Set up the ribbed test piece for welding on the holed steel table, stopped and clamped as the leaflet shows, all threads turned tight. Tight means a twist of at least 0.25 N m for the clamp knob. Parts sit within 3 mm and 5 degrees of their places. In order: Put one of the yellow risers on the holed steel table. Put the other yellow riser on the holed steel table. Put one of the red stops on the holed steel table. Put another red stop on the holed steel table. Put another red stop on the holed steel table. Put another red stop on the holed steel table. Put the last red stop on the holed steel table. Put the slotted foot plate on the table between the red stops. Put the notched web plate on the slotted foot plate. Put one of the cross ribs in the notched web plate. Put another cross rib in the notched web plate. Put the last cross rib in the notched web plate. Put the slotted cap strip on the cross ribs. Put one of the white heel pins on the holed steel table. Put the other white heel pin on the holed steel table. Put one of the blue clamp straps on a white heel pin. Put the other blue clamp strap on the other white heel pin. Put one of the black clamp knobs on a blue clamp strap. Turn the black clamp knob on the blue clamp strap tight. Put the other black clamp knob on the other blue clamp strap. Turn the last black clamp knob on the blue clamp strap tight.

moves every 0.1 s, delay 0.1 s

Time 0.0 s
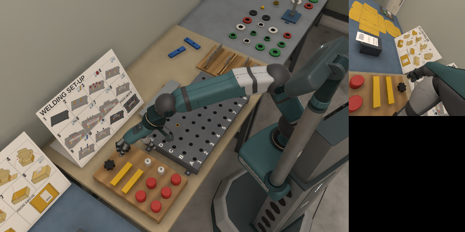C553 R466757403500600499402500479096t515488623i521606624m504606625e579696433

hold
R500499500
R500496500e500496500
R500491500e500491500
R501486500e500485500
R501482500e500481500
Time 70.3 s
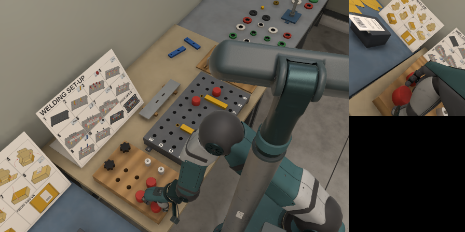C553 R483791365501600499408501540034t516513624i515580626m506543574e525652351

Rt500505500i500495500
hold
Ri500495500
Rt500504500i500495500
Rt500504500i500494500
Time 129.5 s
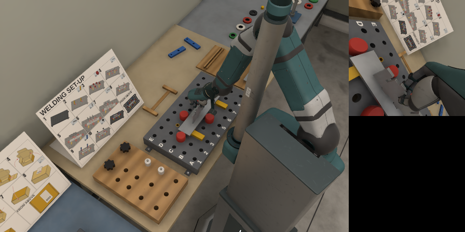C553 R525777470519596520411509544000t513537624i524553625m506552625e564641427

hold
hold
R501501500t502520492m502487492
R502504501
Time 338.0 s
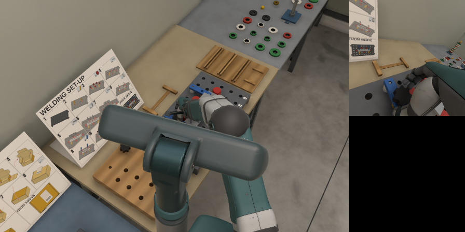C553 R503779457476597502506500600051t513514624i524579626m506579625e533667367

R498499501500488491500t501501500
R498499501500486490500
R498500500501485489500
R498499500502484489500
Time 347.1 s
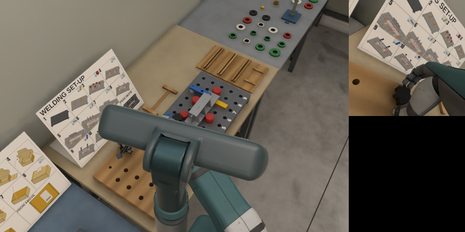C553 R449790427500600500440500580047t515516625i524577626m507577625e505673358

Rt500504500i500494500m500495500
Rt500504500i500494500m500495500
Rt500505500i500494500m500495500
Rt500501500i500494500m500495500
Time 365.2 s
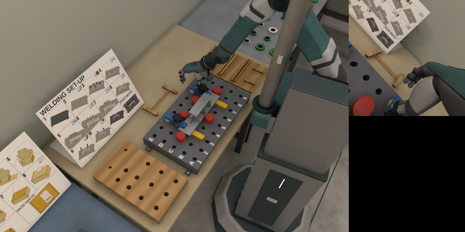C553 R519779506500600500412500547048t520521624i523584625m506584625e583649476

R520501505500503500500t489490499
R520502498t492486500
R518502491t497484500
R513501485500498500500t501485501
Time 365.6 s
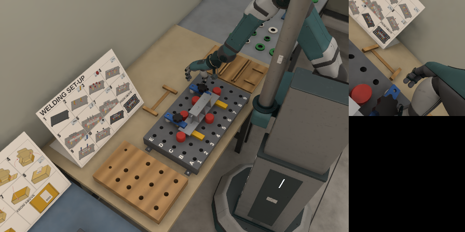C553 R526779506499600500413500550055t507514623i523584625m506584625e586647477

R507501481500497500500t504488500
R499500481500496500500t506493501
R492500484500495500500t506498500
R487500488500496500500t505504501
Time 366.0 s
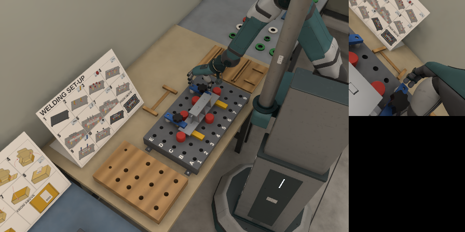C553 R526779499499600500411499545067t512502624i523584625m506584625e585646474

R483500493500497500500t504506501
R482500501t503508501
R483500508500500500500t502510500
R487500514500502500500t499513500
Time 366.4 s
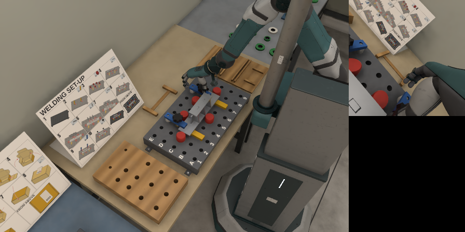C553 R521779498500600500409500542069t519500624i523584625m506584625e583647473

R493500519500503501500t494515500
R501500520500504500500t489513500
R509501518500503500500t486506500
R516501511501503500500t487498500
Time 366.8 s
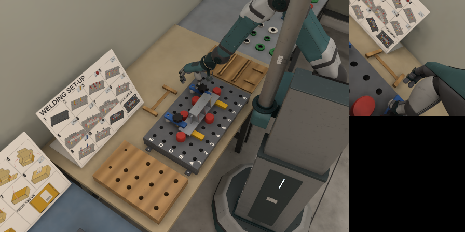C553 R519779506500600499412500548048t520522624i523584625m506584625e583649477

R520501504501502500500t489492500
R520501497t492488500
R518502491t496486501
R513501486500499500500t501485501
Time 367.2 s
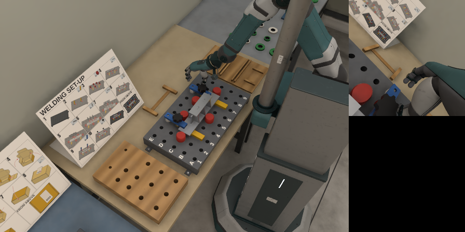C553 R526779506499600500413499549053t507517623i523584625m506584625e586647477

R507501482500497500500t503488501
R499500481500496500500t506492500
R491500483500496500500t507496500
R486500487500496500500t507499500
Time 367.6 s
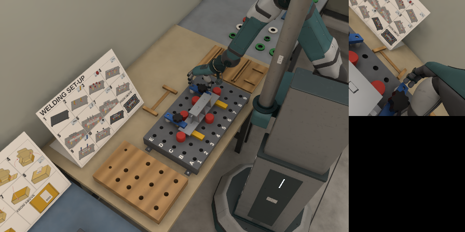C553 R526779499499600500411499545066t511503624i523584625m506584625e585646474

R483500493500497500500t506502501
R484500498t504504501
Rt503507501
R496500500500500500500t501510500
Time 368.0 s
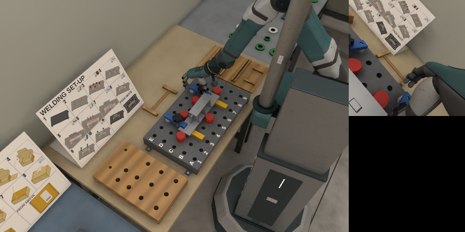C553 R521780497499600500409500542068t518501624i523584625m506584625e583648473

Rt499511500
Rt498510500
Rt497509500
Rt496508500
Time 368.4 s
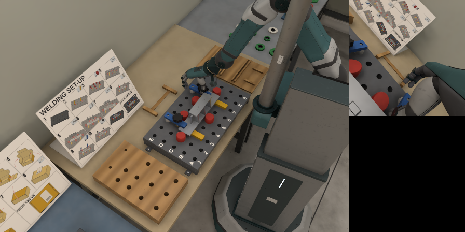C553 R521780497500600500409500542062t519508624i523584625m506584625e583648473

R500499501t495508500
Rt494507500
R497499503t493506500
R492500509500501500500
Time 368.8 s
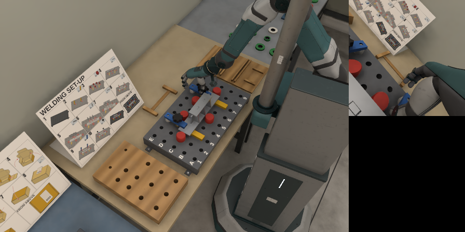C553 R520780497500600500409500542058t520511625i523584625m506584625e583648473

R491500515500502500500t491504499
R495500519500503500500t489504499
R503500519501503500500t485501499
R510500517501503500500t484497499
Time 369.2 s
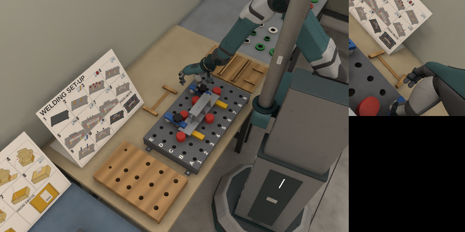C553 R518779504499600500411499546049t521520624i523584625m506584625e583649476

R516501511500503500500t484491499
R519501504500502500500t491488499
R519501498t497488500
R517501492t500491500
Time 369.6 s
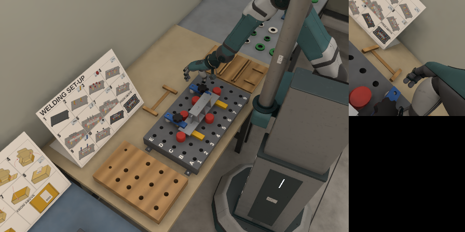C553 R525780507500600500413500549058t505511623i523584625m506584625e585648477

R512500487500499500500t505494501
R506500483500497500500t508500501
R502500484502494499500t508507501i500495500m500495500
R501500489504491498500t506507501
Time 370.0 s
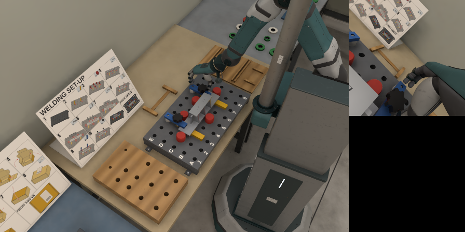C553 R528780501500600501411499545061t511507624i523583625m506584625e586646475

R502500493507488497500t504501501i500495500
R503500494509486497500t503504500i501500500m501500500
R504500495510485497500t502512499i500497499m500497499
R505500495510486497500t502524497i499491499m500491498
